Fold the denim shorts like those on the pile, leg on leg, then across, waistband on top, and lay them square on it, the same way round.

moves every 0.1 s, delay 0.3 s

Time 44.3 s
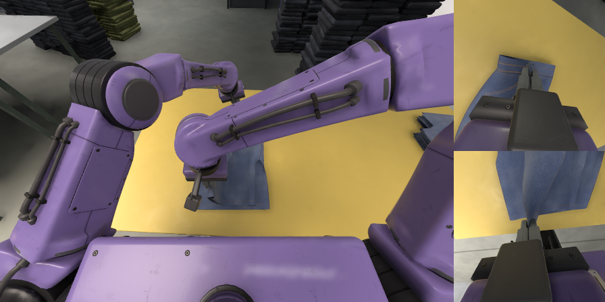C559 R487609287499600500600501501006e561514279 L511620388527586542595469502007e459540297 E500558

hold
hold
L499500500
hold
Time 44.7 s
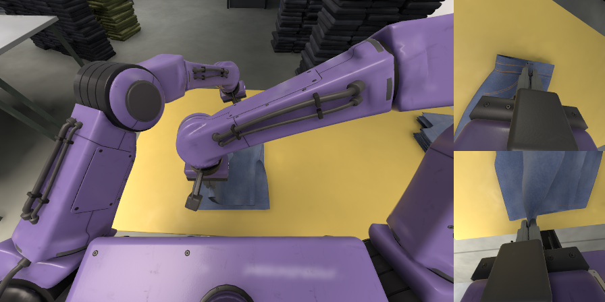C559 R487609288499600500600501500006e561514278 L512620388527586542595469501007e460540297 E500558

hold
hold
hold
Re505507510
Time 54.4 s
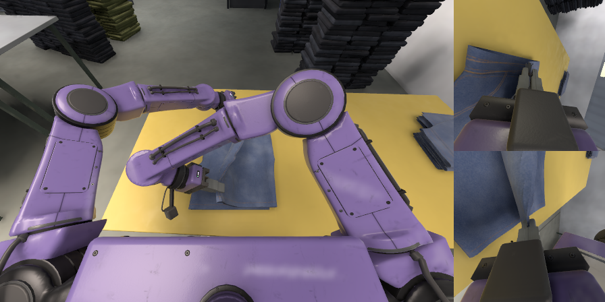C559 R495618287575567500567425500003e529544295 L516625387571556542562421500007e427558307 E500558

Re507517512
Re510523515
R499501500e506520511 L500500500
R496503500501500501500e502517507 L498501500
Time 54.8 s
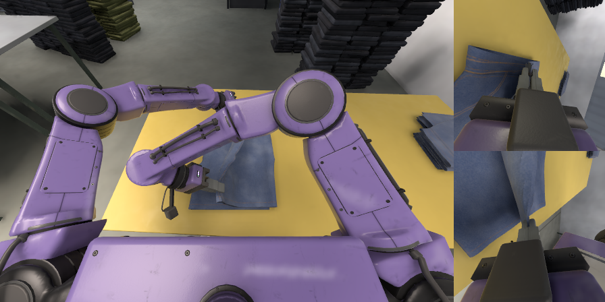C559 R495618287574567500567426500003e529544296 L516625387571556542562421500007e427559307 E500558

R492504499e497513503 L496502499
R488506499500500502500 L494503499500500501500
R486507499500500503500 L494504499
R485509500500500503500 L493504500500500502500
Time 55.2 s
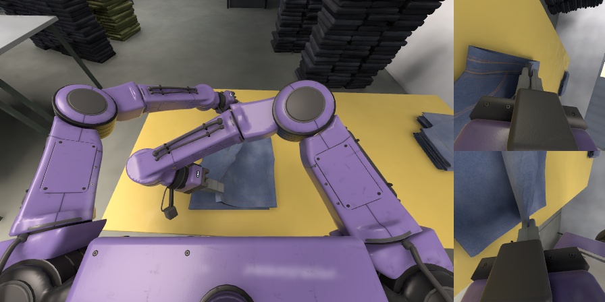C559 R494619287574567500567426500003e531551300 L516625387571556542562421500007e427558306 E500558

R485509499500500503500 L493505500
R485509499500500503500 L493504500500500502500
R486507499500500503500e493514500 L493504500
R488506500500500503500e495514501 L494504500
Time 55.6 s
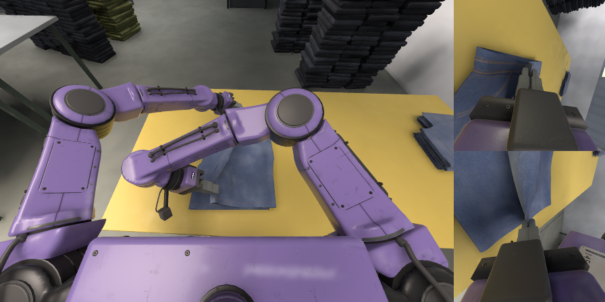C559 R490621286572569500569428500003e529555300 L514626387571557542563422500007e426559306 E500558

R491505500e497512501 L495503500500500501500
hold
hold
hold
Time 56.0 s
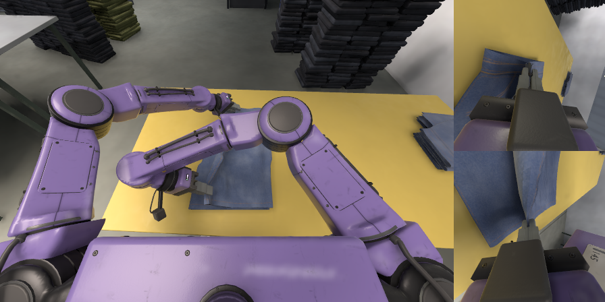C559 R485624286570572499572430500003e526560300 L511628387570558542564423500007e425559306 E500558

R500500499
hold
L500500500
hold
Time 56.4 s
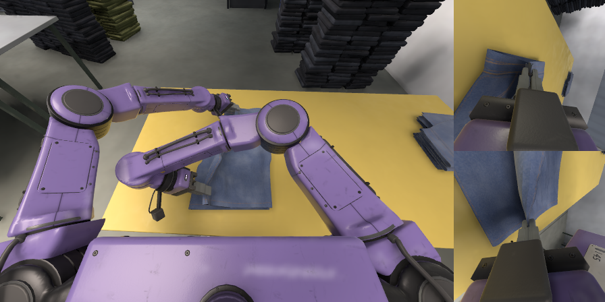C559 R484625286569572499572431500003e526561300 L511628387570558542564423500007e424559306 E500558

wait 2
R497502500500500502500 L498502500
R495505500500500504500 L496503500500500501500
R492508499500500507500e502508503 L494505500
R490509499500500508500 L493506500500500502500
R489509499501500509500 L492506500
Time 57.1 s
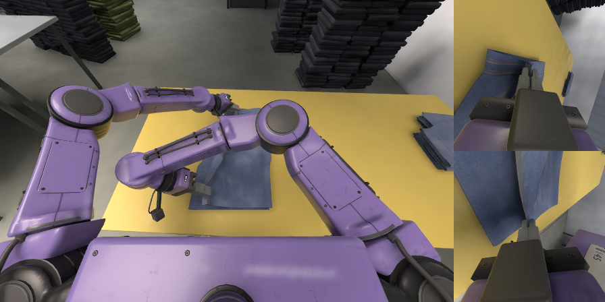C559 R484625286569573499573431500003e525561300 L511628387570558542564424500007e424559306 E500558

R489509499500500509500 L492506500500500502500
R490509499500500508500e503510503 L493506500
R491508499500500507500e503506502 L494505500500500502500
L496503500
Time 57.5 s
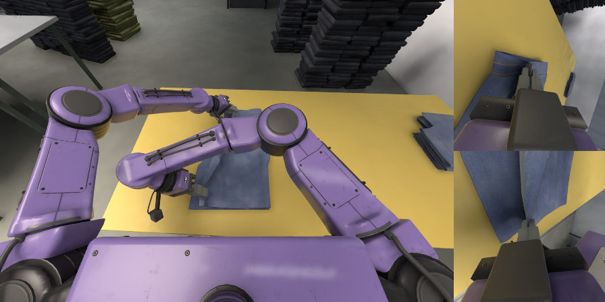C559 R481628286562579500579438500003e527565301 L508630387568560542566425500007e424559306 E500558

R497502500
R499500500500500501500
hold
hold
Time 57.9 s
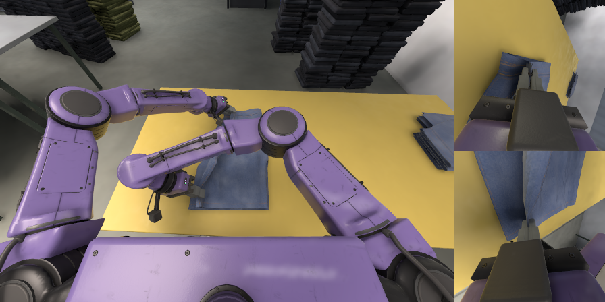C559 R478630286556583499583444500003e528567302 L506632387567561542567426500007e423559306 E500558

hold
R500500500500500500537 L500500500500500500533
hold
hold
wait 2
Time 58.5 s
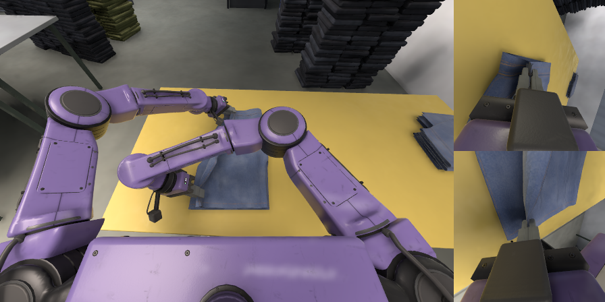C559 R478630286556583499583444500005e528568302 L506632387567561542567426500018e423559306 E500558

hold
hold
R497500500500500502500 L497500499500500501500
R493501500500500504503e500500500 L493500499500500503503
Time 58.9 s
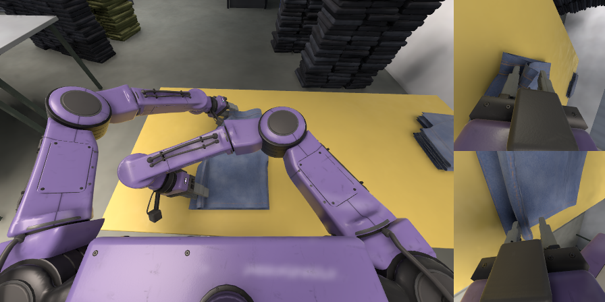C559 R478631286556583499583444500040e528568302 L506632387567561542567426500040e423559306 E500558

R488501500500500507500e500500500 L488500500500500506500
R484501500500500510500e502500501 L485499500500500509504
R480500500500500513500e504500502 L481498500500500511500
R478500500500500515503e503500502 L479497500500500512500
R477499500501500515500 L477497500500500513500
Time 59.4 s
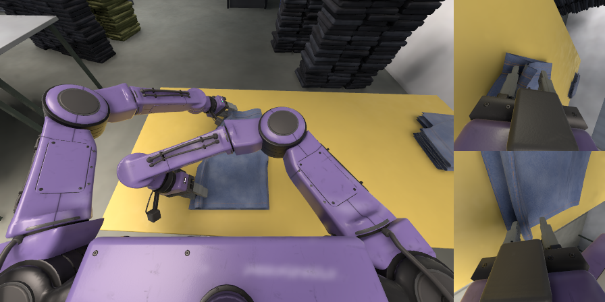C559 R476631286553585499585447500043e528568302 L504632387566563542569428500043e423557306 E500558

R476497499501499515500 L477495500500500513504
R476494500500500515500 L477492500500500513500
R476491500500500516504e507511504 L478489500500500513500
R477488500500500515500e505511503 L479487500500499512500
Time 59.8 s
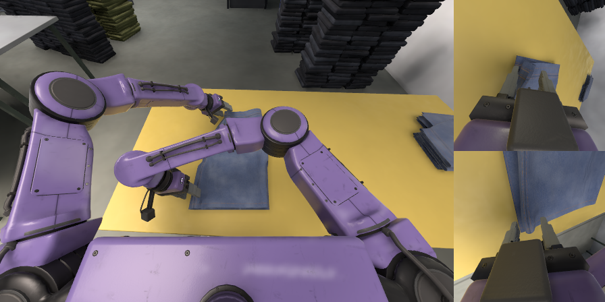C559 R468631286538592499592462499046e529568302 L497631387557571542578438499044e426550304 E500558

R480487500500500513500e503509502 L481487500500499511500
R487490500500500508500 L487491500
R494495500500500504500 L493495500500500504500
R498499500
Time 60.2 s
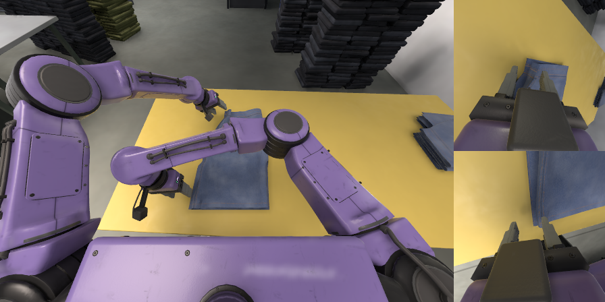C559 R460628286521598500598479500050e531571303 L490628387545579542587450499048e431541301 E500558

hold
R500500500
B501500500
B510500500
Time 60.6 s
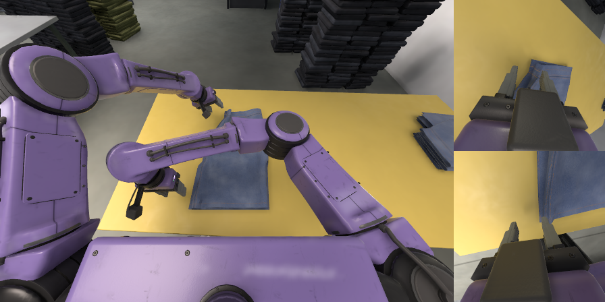C559 R457626286514599500599486500050e531572304 L486626387540581542590456500048e433538299 E500558

B525500500
B540500500
B547500500
B545500500
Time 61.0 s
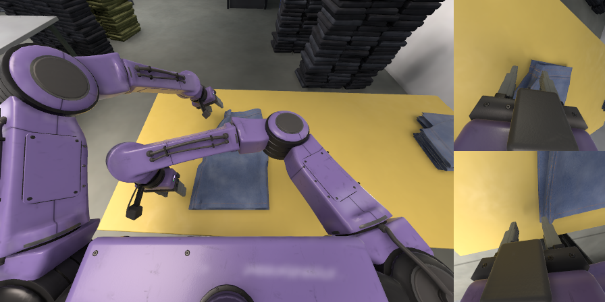C559 R457626286514599500599486500050e531572305 L486625387540581543590456500048e433538300 E500558

B533500500
hold
hold
hold
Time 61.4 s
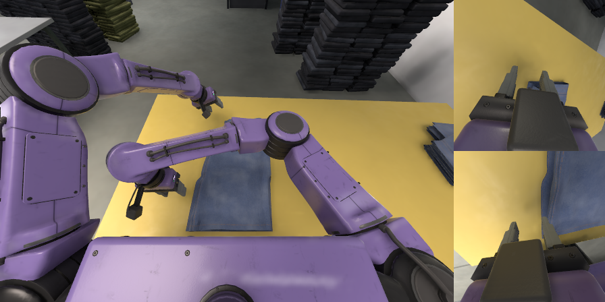C559 R457626285514599499599486500050e531572302 L486626386540582542590456500048e433537298 E500558

hold
hold
hold
hold
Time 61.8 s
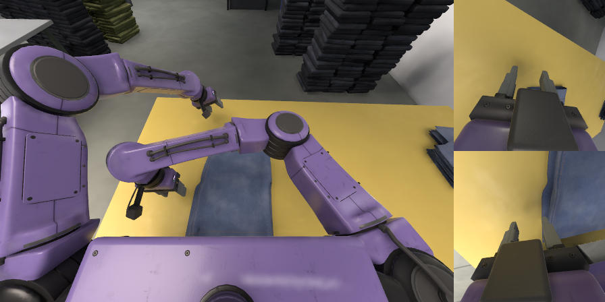C559 R457626286514599500599486500050e531572305 L486625387540581543590456500048e433538300 E500558

hold
hold
hold
R508497503500497501500 L499499499500503501503
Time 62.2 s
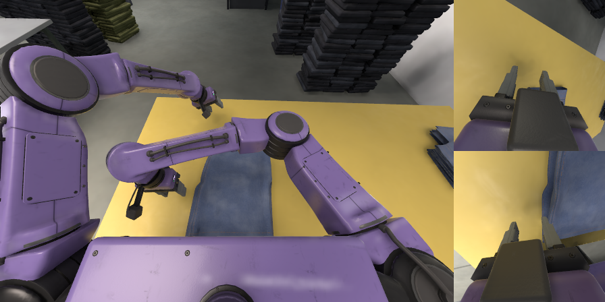C559 R457626286514599500599486500050e531572303 L486626387540581542590456500048e433538299 E500558

R517494505499494501503 L499497497501506501504
R525491508499491502500e526502510 L498495495501509501500
R529491509499490502500e530502510 L498494495502510502500
R532490510499488502500e535503510 L498494495502512502500
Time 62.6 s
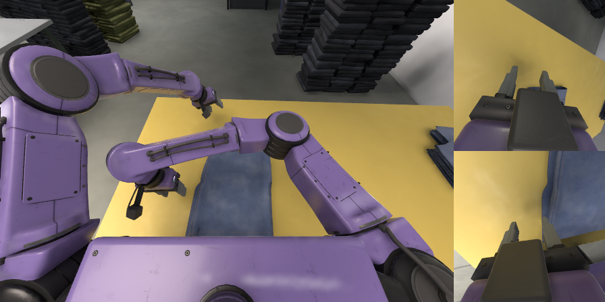C559 R457626286514599500599486500050e532572304 L486626387540582542590456499051e433538299 E500558

R534489511499487502500e538503509 L498494494502513502503
R537488511499486502500e540504508 L497493493501514502500
R539487512499486502504e543504506 L497493493501515503500
R542487513498485502500e546502504 L496493493502515503500
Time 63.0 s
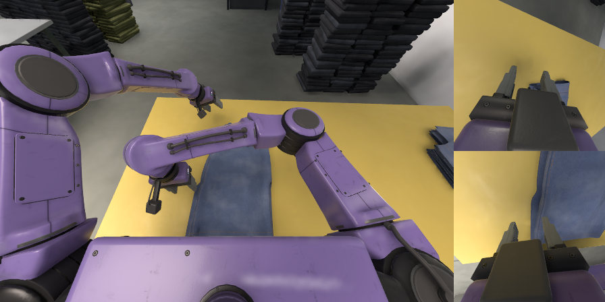C559 R466623289511599500599489512053e542573307 L485624385543582539590458488052e428538299 E500558

R544486514498484502500e548504501 L497492492502516503504
R546485514498484502500e549505498 L496492492502516503500
R547485514499483503504e552506495 L497491491502517503500
R546487518499482503500e550509492 L499493491502518503500e490506500
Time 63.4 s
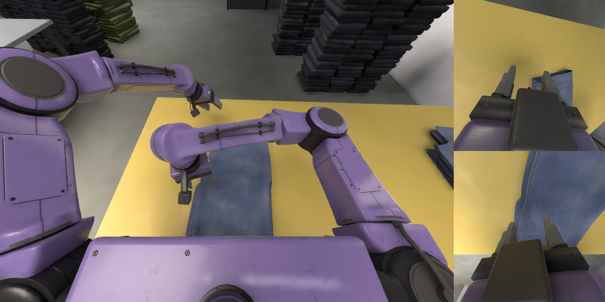C559 R480618293508600501596493529057e557574310 L484622383547582533588462472055e423539299 E500558

R544490523498482503500e546513489 L502494490502519503504
R540493529498482502500e542517487 L507495491503519503500
R538498533498481503505 L510499490503519504503
R536499536498481503500 L513499490503519504500
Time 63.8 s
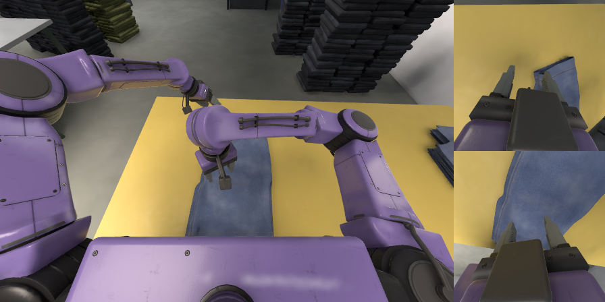C559 R495612299503600500588497547061e575576309 L483618380549583525582466454059e419540298 E500558

R536501537498481503500e531512485 L514499489502519504500
R536500537499481503500e531502485 L515499490502519503500
R536500537499481503505e526501486 L514498490502519503504
R535499537499481503500e525499486 L513499490502519503500
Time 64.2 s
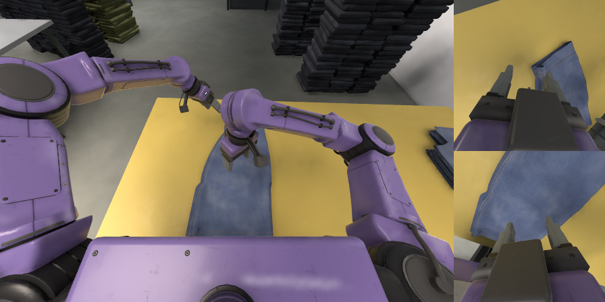C559 R507612308500600499577501564066e588584304 L486618377550584518572470437066e419543299 E500558

R534500536499481503500e519501488 L513499489502519503500
R530502537499482503500e514499491 L513500490502518503500
R525504539499482503500e507502495 L514501491502518503503
R517507542499483503500e496504502 L515503493503517503500
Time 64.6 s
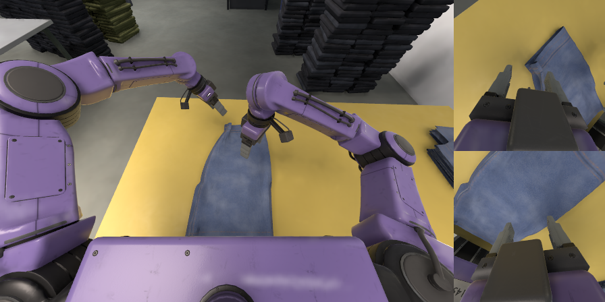C559 R521612322496600496558506581071e598585299 L491617373550586507554475420070e422545301 E500558

R510510543499483503503e488505507 L516504494503517503500
R505511544499484503500 L515505495502516503500
R504511543499484503500 L515504495502516503500
R504511540499485503500e480502511 L514504495502515503500
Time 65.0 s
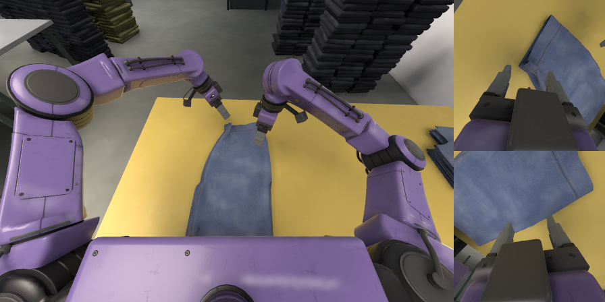C559 R530613336493600493539509591071e601585297 L496618370547588499536479409073e425547303 E500558

R503511538499486503500e480498511 L514504495502514503500
R503509536500487502500 L513504496502513502500
R502509533500488502500 L512504496502512502500
R502507530500489502500 L510504497501510502500
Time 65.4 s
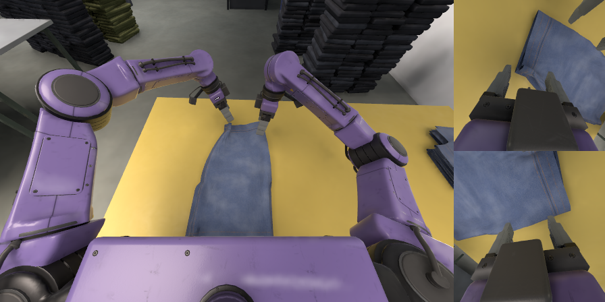C559 R532616349491599490523512597074e594587300 L500619368544590493521483404073e431550305 E500558

R501507525500491502500 L509503497501509502500
R501504517501494501500
hold
R499500502
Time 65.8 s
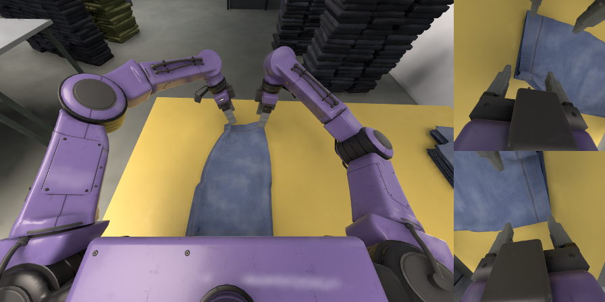C559 R533620362490599486506514599074e587586304 L505621367539591488505485401073e437553306 E500558

hold
hold
hold
hold
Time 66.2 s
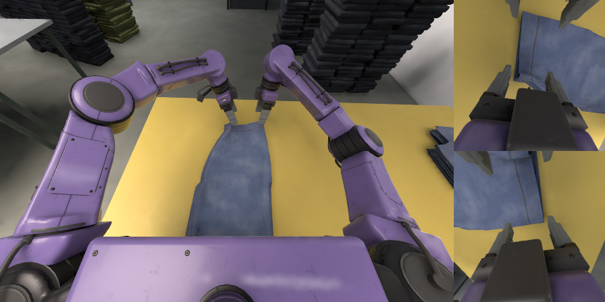C559 R534621366490598486500514599074e583586305 L507621366537592487500486401073e439554306 E500558

R500503500 L500503500
R500507500 L500506500501500500500
R500511500 L501510499
R499513500501500500500 L501512499
R499514499 L500515499501500500500
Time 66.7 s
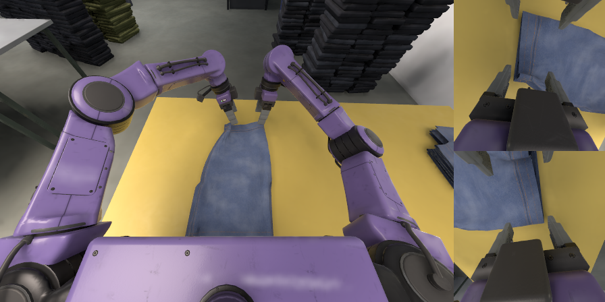C559 R534621366490599486500514599074e583586305 L507621367537592487500486401073e439554306 E500558

R499516499502500500500 L500516499
R500517499 L500517499502500500500
R500518499502500500500 L500517499
R500518499 L500517499502500500500
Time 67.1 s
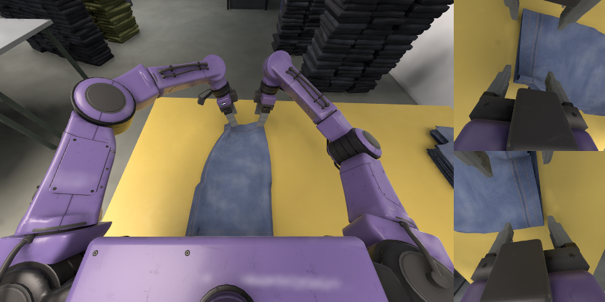C559 R533625366490599487500513599074e584588305 L507625366537592488500487401073e439555306 E500558

R499518499 L500517499
R499518500501500500500 L501517500502500500500
R499518500502500500500e500513496 L501517500
R500516499e501513495 L501516499
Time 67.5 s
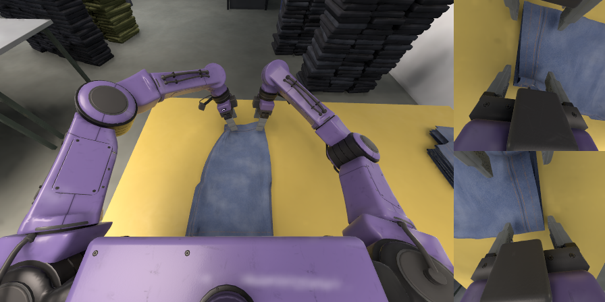C559 R533631366490599489500511599074e585592303 L507631366537592490500489401073e438557307 E500558

R500515499 L500514499501500500500
R500513499501500500500 L500512499
R499511500 L500511499501500500500
R500507500501500500500 L500507500501500500500
